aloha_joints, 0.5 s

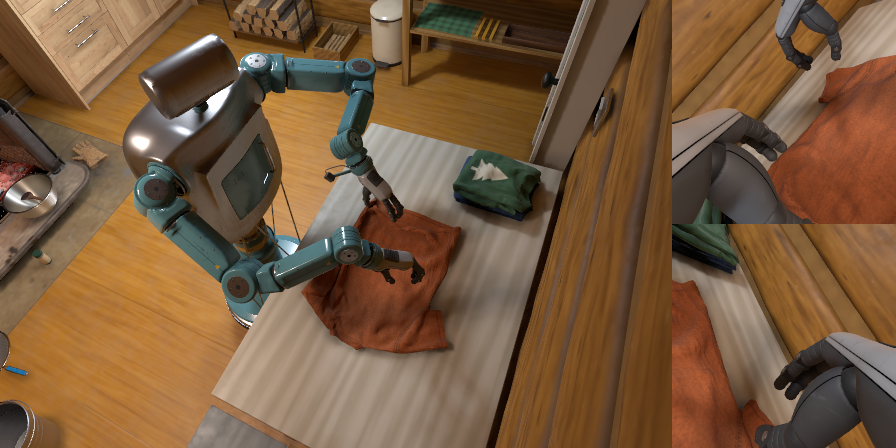R joints 63 15 -42 77 33 -69 6, 661 -97 158, 18 -5 -98, 86 49 13, 40, tips 15 19 124, 21 75 126, 4 74 125. L joints 83 34 -83 113 41 -76 68, 524 77 167, 8 -3 -100, -97 22 -8, 85, tips 15 3 124, 21 -97 126, 4 -97 125. Torso joints 304. Base. Camera 846 -587 1223, -33 45 -83, 89 44 -11
[1.447, 0.598, -1.443, 1.973, 0.708, -1.324, 1.195, 0.88, 0.015, 0.003, 0.124, 0.021, -0.097, 0.126, 0.004, -0.097, 0.125, 1.100, 0.258, -0.736, 1.340, 0.568, -1.206, 0.111, 0.42, 0.015, 0.019, 0.124, 0.021, 0.075, 0.126, 0.004, 0.074, 0.125, 0.304, 0.000, 0.000, 0.000]

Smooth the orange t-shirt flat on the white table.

[1.372, 0.446, -1.500, 1.725, 0.611, -1.380, 1.371, 0.88, 0.015, 0.002, 0.124, 0.021, -0.097, 0.126, 0.004, -0.097, 0.125, 1.084, 0.209, -0.811, 1.164, 0.667, -1.068, -0.157, 0.42, 0.015, 0.019, 0.124, 0.021, 0.075, 0.126, 0.003, 0.074, 0.125, 0.303, 0.000, 0.000, 0.000]
